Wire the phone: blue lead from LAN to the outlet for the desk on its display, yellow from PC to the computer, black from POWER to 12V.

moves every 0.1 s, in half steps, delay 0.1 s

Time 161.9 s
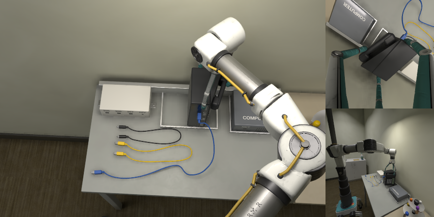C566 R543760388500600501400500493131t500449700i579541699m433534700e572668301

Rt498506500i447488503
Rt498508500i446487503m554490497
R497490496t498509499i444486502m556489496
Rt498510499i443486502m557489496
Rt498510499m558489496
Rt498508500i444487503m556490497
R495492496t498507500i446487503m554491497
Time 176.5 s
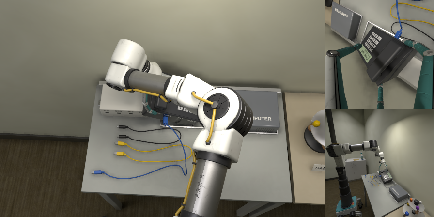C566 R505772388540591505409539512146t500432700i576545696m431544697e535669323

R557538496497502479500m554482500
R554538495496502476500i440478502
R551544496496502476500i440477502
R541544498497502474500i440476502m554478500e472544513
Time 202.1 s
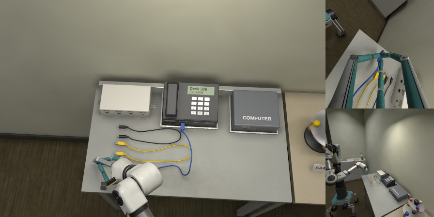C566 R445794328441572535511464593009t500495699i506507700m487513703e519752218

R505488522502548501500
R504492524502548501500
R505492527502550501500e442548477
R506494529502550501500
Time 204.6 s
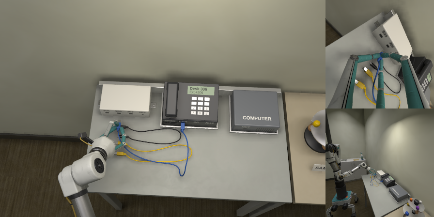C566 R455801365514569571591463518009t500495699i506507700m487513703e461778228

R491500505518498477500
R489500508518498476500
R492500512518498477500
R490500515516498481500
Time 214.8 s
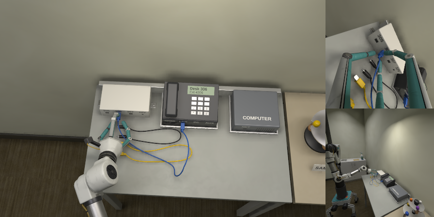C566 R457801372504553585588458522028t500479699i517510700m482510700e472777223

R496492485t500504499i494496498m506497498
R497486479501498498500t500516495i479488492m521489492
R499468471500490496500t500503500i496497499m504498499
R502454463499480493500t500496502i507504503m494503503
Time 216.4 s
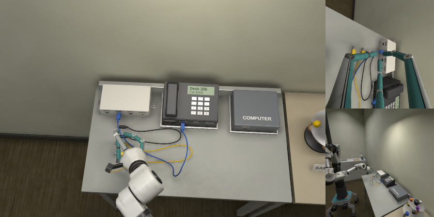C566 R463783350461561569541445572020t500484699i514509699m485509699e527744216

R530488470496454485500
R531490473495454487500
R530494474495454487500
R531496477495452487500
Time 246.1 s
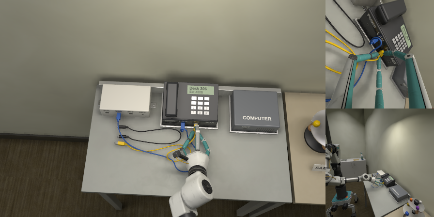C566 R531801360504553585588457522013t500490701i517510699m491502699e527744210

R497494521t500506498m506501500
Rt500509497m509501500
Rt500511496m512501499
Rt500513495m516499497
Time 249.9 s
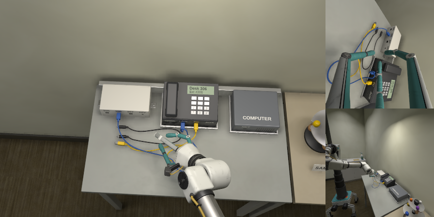C566 R498780346449566556515443581035t500476699i520512699m479512699e546700219

R436508505495454487500
R435512506495454487500
R432518507496454485500
R429526508496456485500
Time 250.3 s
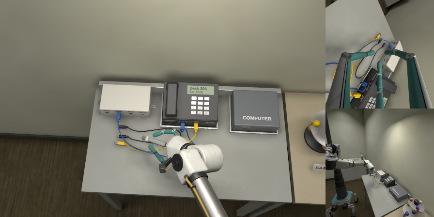C566 R488782346442571540489445583035t500476699i520512699m479512699e543701229

R430532507497462488500
R437536506498472490500
R457528502
R476516500499492497500
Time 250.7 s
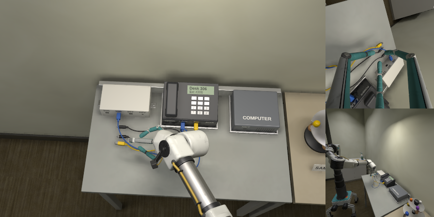C566 R477788346440576526468447579035t500476699i520512699m479512699e539705240

Re497500507
hold
hold
hold
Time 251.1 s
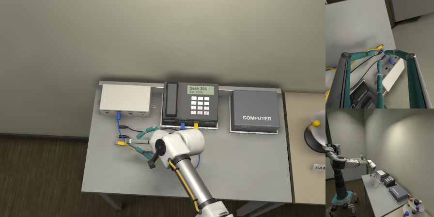C566 R475790346440576525466448578035t500476699i520512699m479512699e538705243

hold
Rt500506500i495497500m519490495
Rm521488492
Rm521488491
Rm520489489
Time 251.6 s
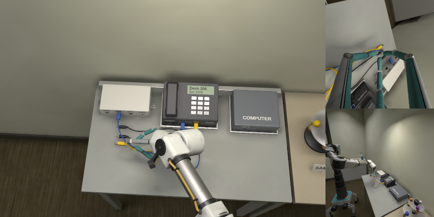C566 R475790346440576525466448578014t500482699i516509699m497502693e538705243

Rm519489488
Rm518490487
Rm514492487
Rm510494489
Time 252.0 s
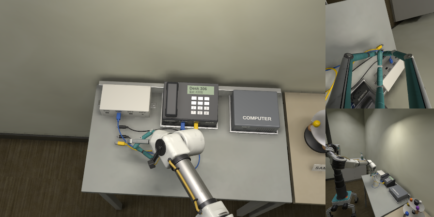C566 R475790346440576525466448578026t500482699i515509699m520489678e538705243

Rm507496490
Rm505497491
Rm503498491
Rm502499492
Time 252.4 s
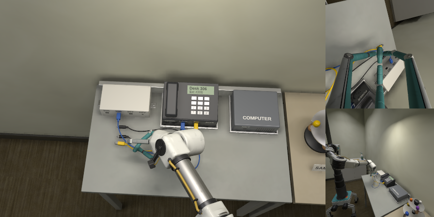C566 R475790346440576525466448578034t500482699i515509699m530483664e538705243

Rm502499492
Rm502499491
R492498498497506496500m501499496
R484498501492520494500m501499497
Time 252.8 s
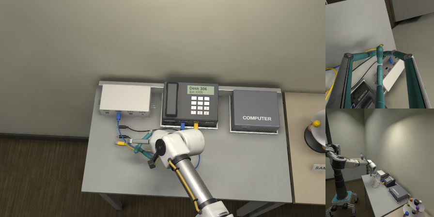C566 R475790346440576525466448578036t500482699i515509699m532481653e538705243

R474498503487532489500
R467498504484540488500
R463498504482544487500m500500499
R463498504482544487500
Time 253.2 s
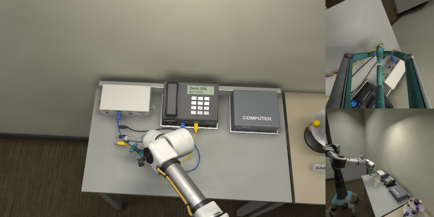C566 R472790347449581528478456587036t500482699i515509699m533481652e538703244

R463500504482546487500
R463500507482546487500e486490533
R463502507480546486500e480496541
R463502507480546486500e476500546
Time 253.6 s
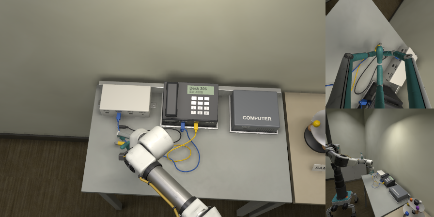C566 R468791348463588530498467594036t500482699i515509699m533481651e536702248

R463502507480546486500e473502547
R463502507482546487500
R465504508482546487500
R465506508480546486500
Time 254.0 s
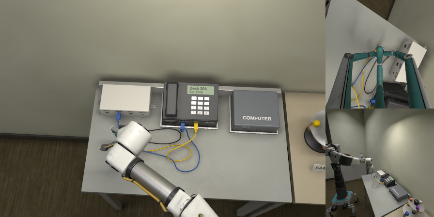C566 R463792350477593528521477595036t500482699i515509699m533481651e532702256

R465506508480546486500
R464508510480546486500
R466510510482546487500
R467516509482544487500
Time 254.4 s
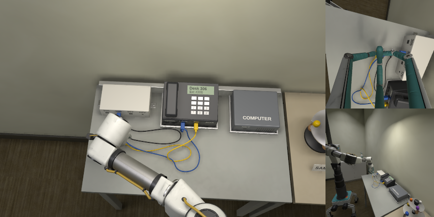C566 R459794351491597521543485589036t500482699i515509699m533481651e524703266

R475532506485536489500
R488552503491522491500e460522532
R498564499495512496500
R503560499
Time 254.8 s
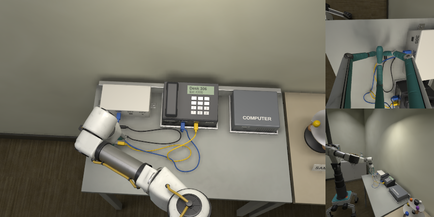C566 R456801352500599514559489580036t500482699i515509699m533481651e515706275

R504544497
hold
hold
hold
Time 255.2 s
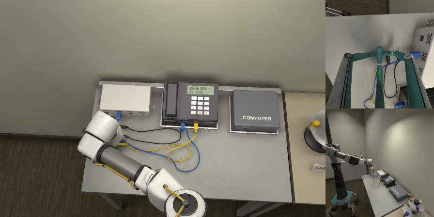C566 R457808351501599514560489579036t500482699i515509699m533481651e514710275

hold
Rt500503501i496498501
hold
Rt500503501i495497500
Rt500503501i494496499
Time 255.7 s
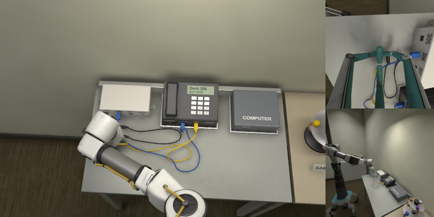C566 R457808351501599514560489580032t500485700i512507700m533481651e514710275

Rt500503501i494496499
Rt500503501
R498500499t500505500i496498499
Rt500507499i495497499
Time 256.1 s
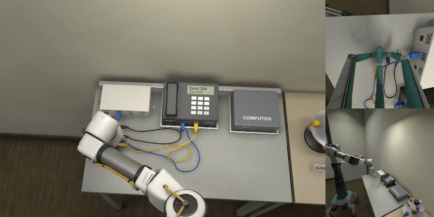C566 R456808351500599514560489580027t500487701i507504700m533481651e514710275

Rt500509498i494496499
Rt500511496i495494499
Rt500511496i496491498
Ri495488496
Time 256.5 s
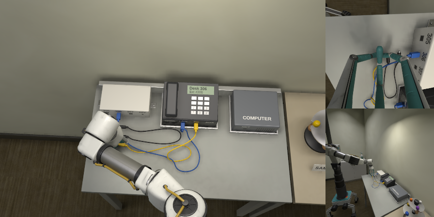C566 R457808351501599514560489580024t500492700i506507701m533481651e514710275

Rt500510496i495488496
hold
R497498492
R496496480
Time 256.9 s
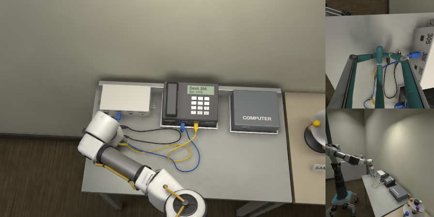C566 R457808351501599514560489579024t500493700i506507701m533481651e514710275

R494496466500502500500
R494496453500504500500
R492496447500506500500
R494498448500506500500
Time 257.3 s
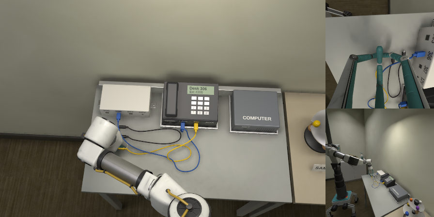C566 R456808346501599514561489579024t500493699i507508701m533481651e516710273

R495498460e517498484
R496498476
R496498489
hold
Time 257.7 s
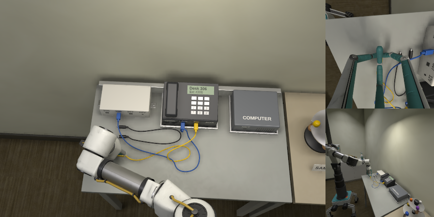C566 R456808340501599514562488577024t500493699i507508701m533481651e519710270

hold
hold
Rt500497498i504503499
Rt500497499i504502499
Rt500497499i504502499
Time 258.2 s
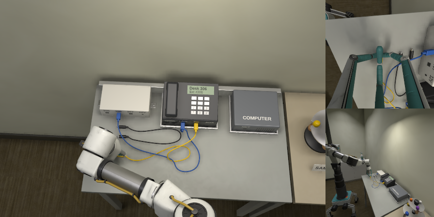C566 R455808340501599514562489577025t500493699i508508701m533481651e519710270

Rt500494500i506503500
Rt500493500i506502500
Rt500492501i504500500
Rt500494501
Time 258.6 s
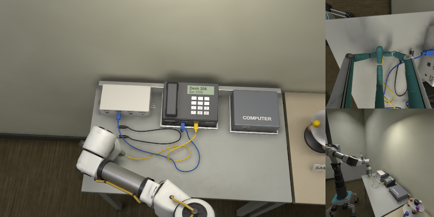C566 R455808340501599514562489577035t500486698i515511700m533481651e519710270

Rt500497501i501499500
hold
hold
R499478497502498501500i499499499m453527548
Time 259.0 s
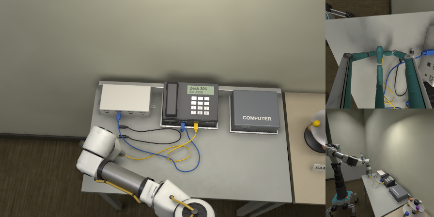C566 R455808340501599514562489577039t500480699i517510700m533481651e519710270

R504458495504494502500t500506498i491494496m457525547
R512440493509484504500t500502501i498498500m460523534
R519434487512472508500t500504499i495497499m493504505
R527442484515464510500t500511496i486492495m513493495
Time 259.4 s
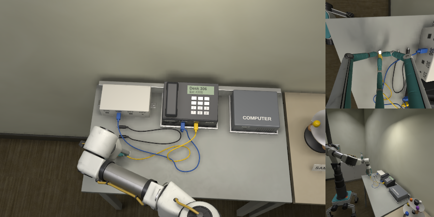C566 R457802339499599516558487580017t500483699i513507698m488506699e521708268

R530456483519460511500t500500501i502501501m497502501
R533472482519458511500t500496502
R533480482521456512500m491506503e553480421
R532486484521456512500
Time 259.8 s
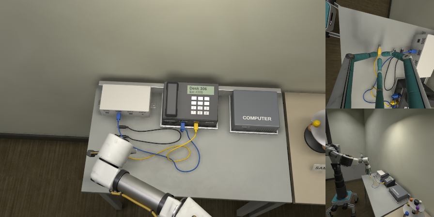C566 R461795338488596525540482590017t500484699i513507699m487507699e531704257

R531490486521456512500
R528492487521458512500
R528494489521458512500
R528496489522458510500
